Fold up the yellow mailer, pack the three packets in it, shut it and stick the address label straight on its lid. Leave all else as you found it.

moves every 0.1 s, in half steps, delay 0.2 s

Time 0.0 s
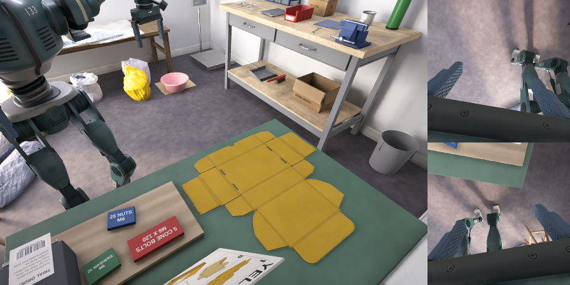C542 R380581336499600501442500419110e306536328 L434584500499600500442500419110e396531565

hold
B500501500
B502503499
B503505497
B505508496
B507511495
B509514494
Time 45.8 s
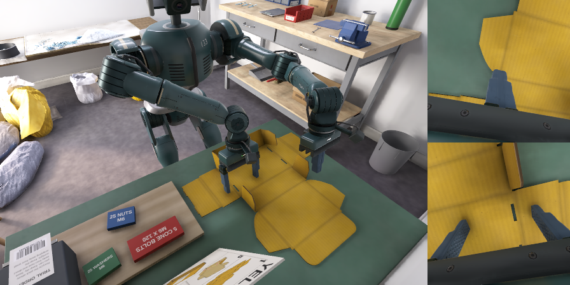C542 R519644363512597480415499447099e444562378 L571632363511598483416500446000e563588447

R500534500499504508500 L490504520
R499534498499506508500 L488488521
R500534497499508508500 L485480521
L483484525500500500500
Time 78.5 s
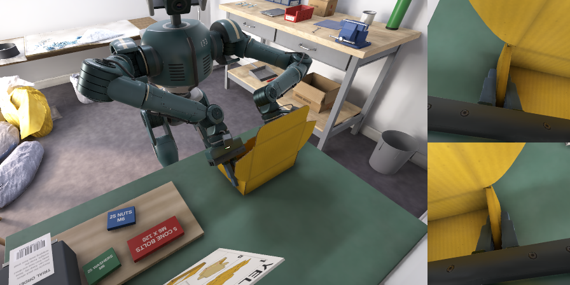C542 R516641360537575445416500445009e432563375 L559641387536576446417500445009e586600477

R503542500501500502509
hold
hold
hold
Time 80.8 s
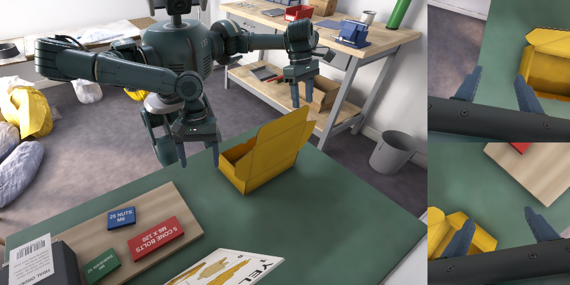C542 R485618355505597476402510520079e409552379 L571603412519594471416500445053e591580491

R449504414520558497500e498516494
R449504411519558496500e504518492
R449504414516556495500e510520490
R448510416515552497500
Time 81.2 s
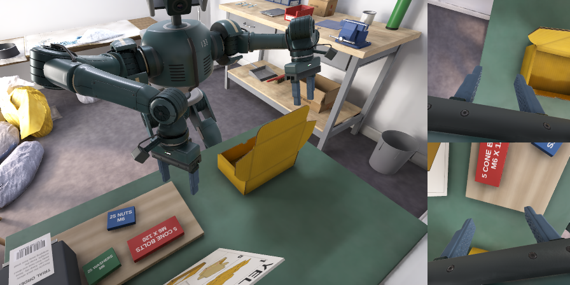C542 R474619337500599490421506560079e407556377 L571603412519594471416500445053e591580491

R452518421513546498500
R458538439509530498500
R466552458503514500500
R478538477
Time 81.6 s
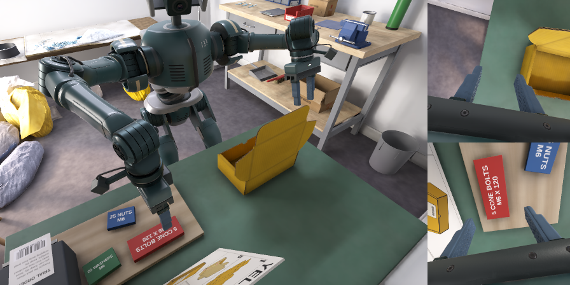C542 R465622322500600500443500582079e410561375 L571603412519594471416500445053e591580491

hold
hold
R501500502500500500500
hold
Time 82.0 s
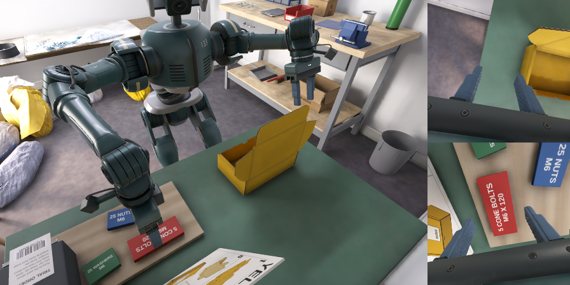C542 R461628318500600500446500584079e411565374 L571603412519594471416500445053e591580491

hold
L498498501
hold
hold
hold
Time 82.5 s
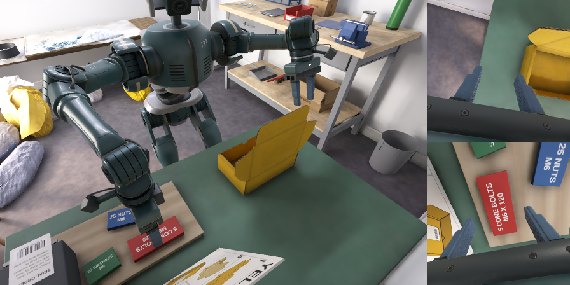C542 R461628318500600500446500584079e411565374 L571602412519594471416500445053e591580491

hold
Le500476510
Le499462516
Le498462514
Le498468514
hold
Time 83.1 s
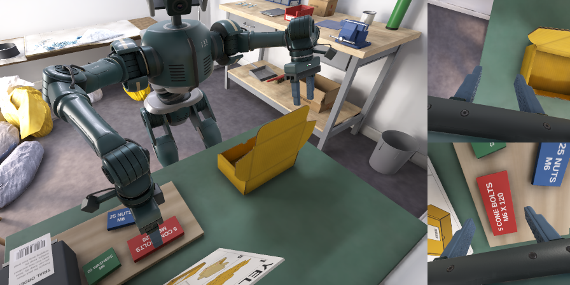C542 R461628318500600500446500584079e411565374 L571602412519594471416500445053e591576492

hold
hold
R502520499
R504540499500502500500
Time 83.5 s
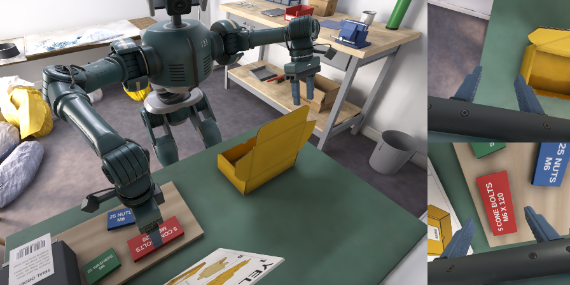C542 R461628318500600500446500584079e411565374 L571602412519594472416500445053e591572494

R504550502
R504546502499502498488
R501540502
R500530500500500500475
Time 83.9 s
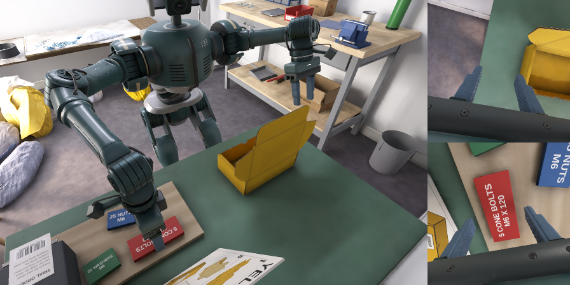C542 R462636319500600500447499585079e411569373 L571602412519594472416500445053e591572494

R500516500
hold
hold
R502496499
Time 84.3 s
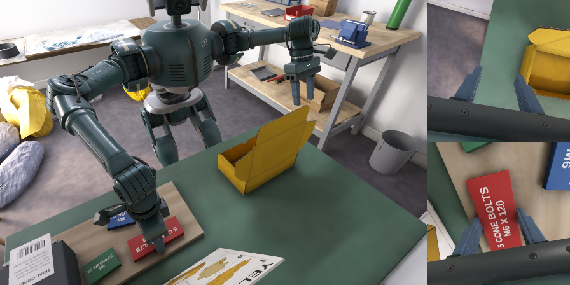C542 R462641319500600500447500585054e411571372 L571602412519594472416500445053e591572494

R503464500
R510426507
R531408532e502450513
R554416560e509444516
R570440585500498500500
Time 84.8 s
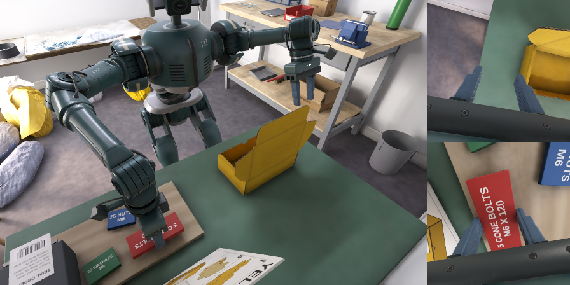C542 R463634319500600500447500585054e411568373 L571602412519594472416500445053e591572494

R575466601
R576488610
R577496615502498499500
R579500613e540474510
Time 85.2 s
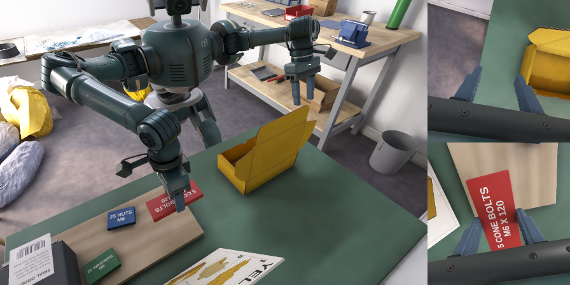C542 R476621336500600499446500584054e413558376 L571602412519594472416500445053e591572494

R582498608502498499500e556474511
R590500595e573482511
R597502580e585490514
R604504567e596498519
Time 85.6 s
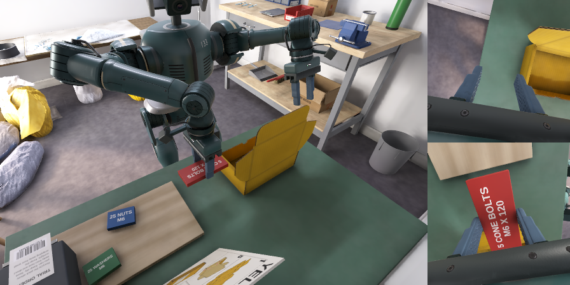C542 R493620360500600500445500584054e421552378 L571602412519594472416500445053e591572494

R608504559e602506524
R610502555e604512530
R602502551e597516533
R563502531499498498500e559510523
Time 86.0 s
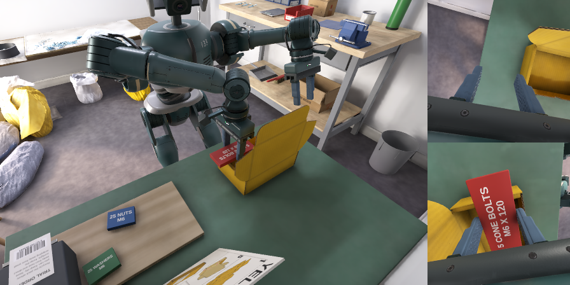C542 R515621375500600500445500584054e441552382 L571602412519594472416500445053e591572494

R520502510
hold
hold
hold
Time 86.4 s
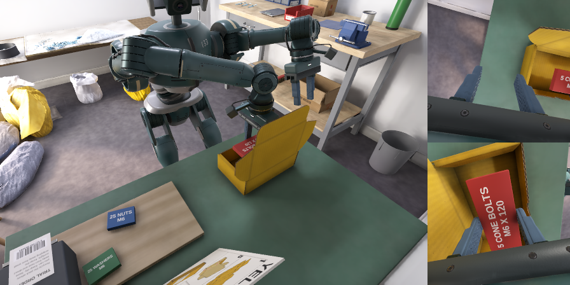C542 R529622383500600500445500583054e455554387 L571602412519594472416500445053e591572494

R500498500
hold
R499496498
hold
hold
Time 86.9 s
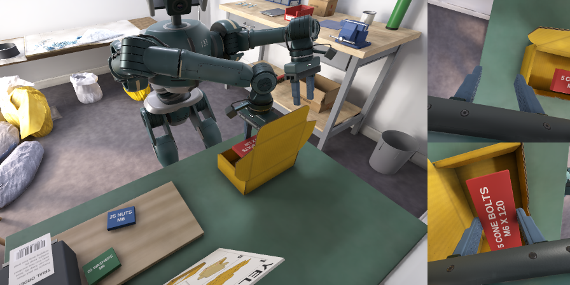C542 R529621383500600500445500583054e455554387 L571602412519594472416500445053e591572494

hold
R511540502
R520578503500502500500
R515592504
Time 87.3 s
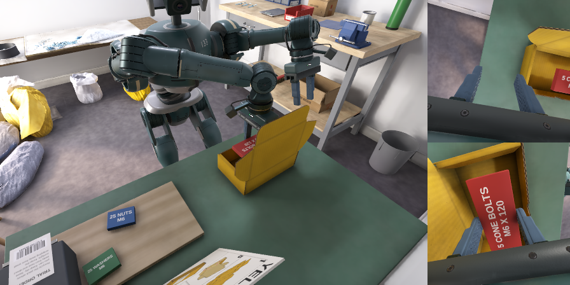C542 R529622382500600500445500583054e454553387 L571602412519594472416500445053e591572494

R507582502
R500560500
R500536500500500500513
R500516500
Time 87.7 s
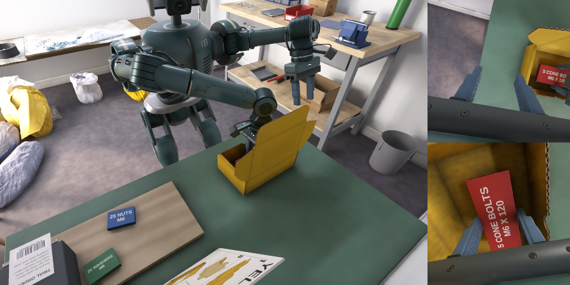C542 R532642383500600500445500584054e460564386 L571602412519594472416500445053e591572494

hold
hold
R500492500
R498454501
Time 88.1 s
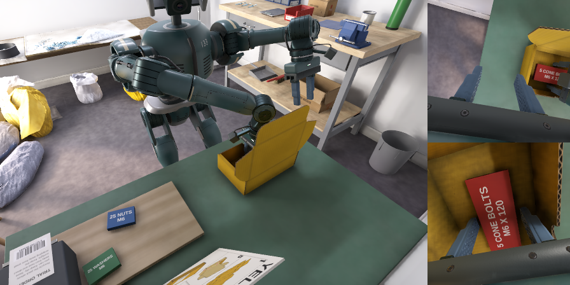C542 R532644383500600500445500584067e460565385 L571602412519594472416500445053e591572494

R496412501500498500527
R483396497500496500500e473444507
R467408489500490500500e461448501
R432440468500476500500e429464481
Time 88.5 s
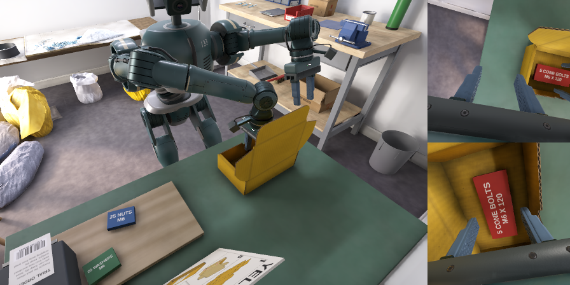C542 R531631383500600500445500583067e458560386 L571602412519594472416500445053e591572494

R396472450501464502500e398482463
R379490440501460502500e384494461
R379492440500460500500e381500471
R380492442498458501500
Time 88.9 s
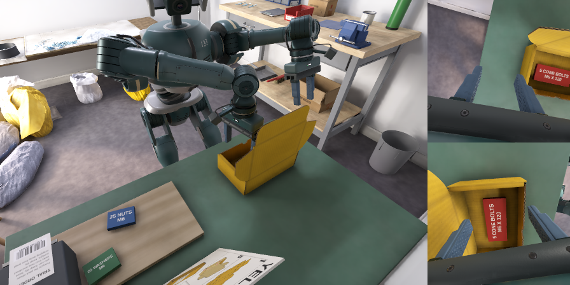C542 R514620375500600500429500571094e443552382 L571602412519594471416500445053e591572494

R380492442500458503500
R379496437500454503500 L500498500
R381500436501452502500e397524502
R383502435501450502500e404524508
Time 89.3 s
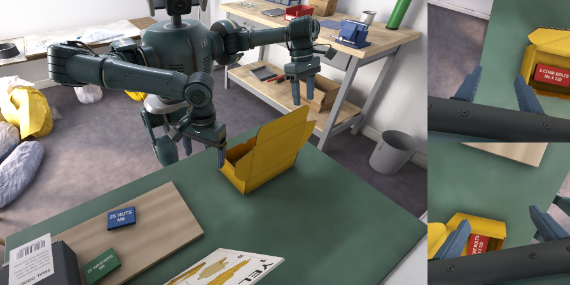C542 R488618363500600500411500545094e418554378 L571602412519594472416500445053e591572494

R383502435498448501500e410530512
R383504435498446501500e417532516
R383504435500446503500e427530519
R390508439500450503500e441526518
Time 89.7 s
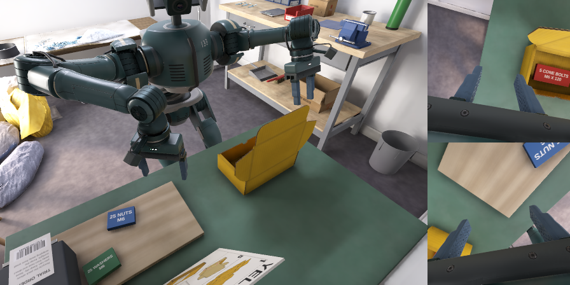C542 R463618349501600500400501509094e396560379 L571602412519594471416500445053e591572494

R401516444498458501500
R424538451498472501500
R448554464
R476540481501496502500
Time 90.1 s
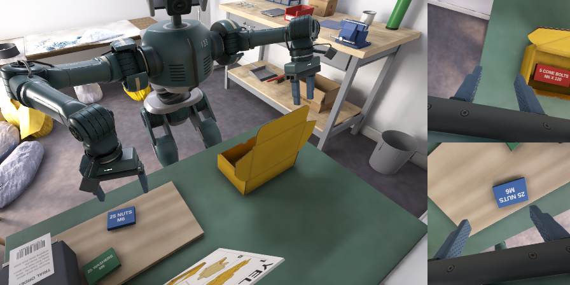C542 R439623335501600500403501474094e381568383 L571602412519594471416500445053e591572494

hold
R503500500
hold
hold
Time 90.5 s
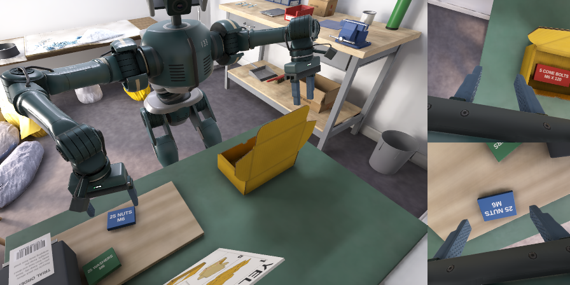C542 R436628332500600501404500472094e380570383 L571602412519594472416500445053e591572494

R500500500
R500510500
R500530500
R500546500
R501548502
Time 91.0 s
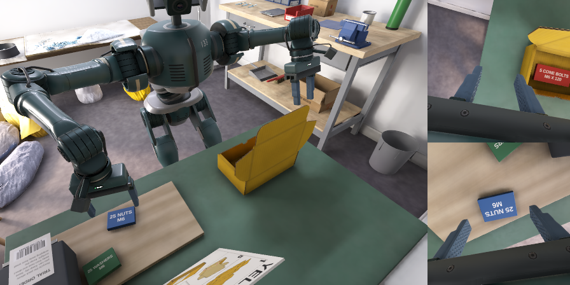C542 R436631332500600501404500472094e380571383 L571602412519594472416500445053e591572494

R500544503498500501488
R498536501
R500524500499500498475
hold
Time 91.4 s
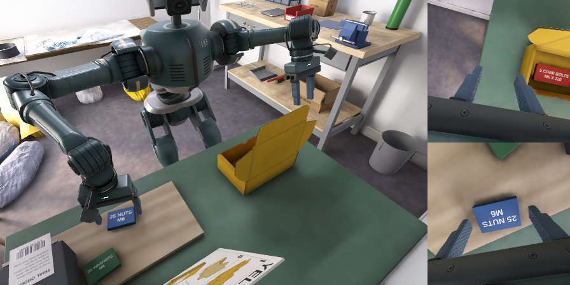C542 R436640333499600500404500472082e380574382 L571602412519594472416500445053e591572494

hold
hold
R502480499
R504444502e501476504
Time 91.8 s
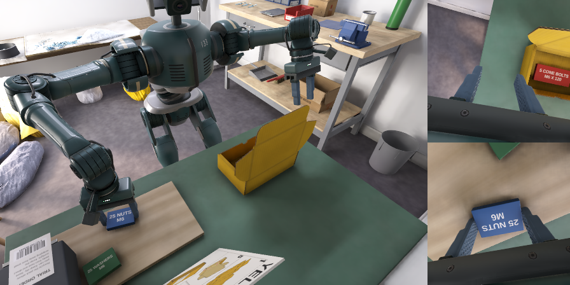C542 R436641333500600500404500472069e380574382 L571602412519594472416500445053e591572494

R520418517
R544412542
R570428558
R594454563
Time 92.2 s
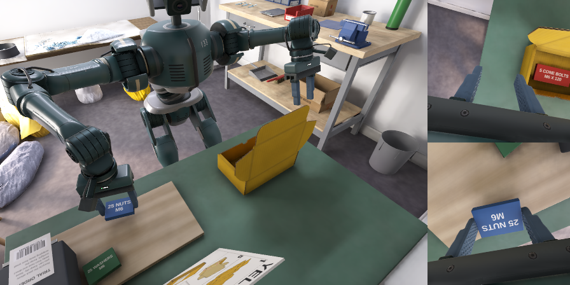C542 R439629335500600500404500472069e380570383 L571602412519594472416500445053e591572494

R611476562e566464479
R620492561e579466476
R620498558e588472478
R622500557e596478482
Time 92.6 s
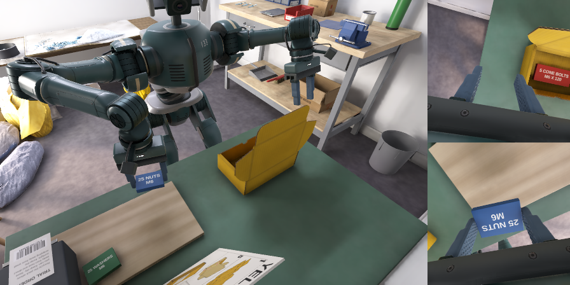C542 R459620348500600500404499472069e389563380 L571602412519594472416500445053e591572494

R622500557e600480488
R619500557e604484493
R616500556e604488500
R612502554e602492507
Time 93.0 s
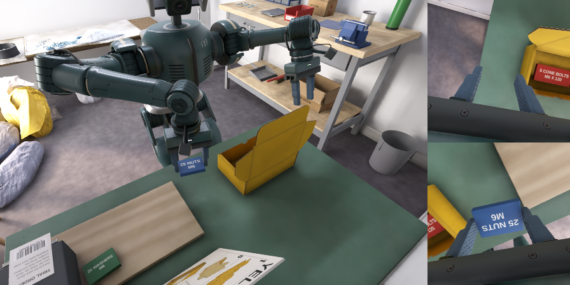C542 R485620361499600500404499472069e409558376 L571602412519594472416500445053e591572494

R608504552e601498512
R606502553e601500520
R606504553e602506527
R608504555e602510534
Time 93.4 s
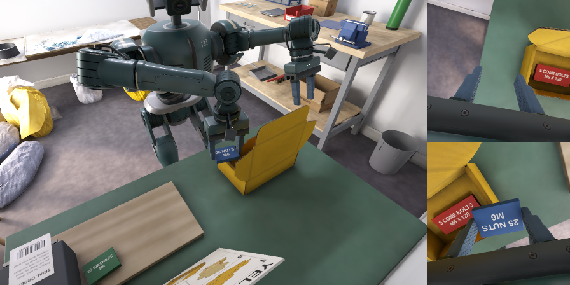C542 R509621373499600500404499472069e432556378 L571602412519594472416500445053e591572494

R584502543e580510531
R540500520e536506515
Re505500504
hold
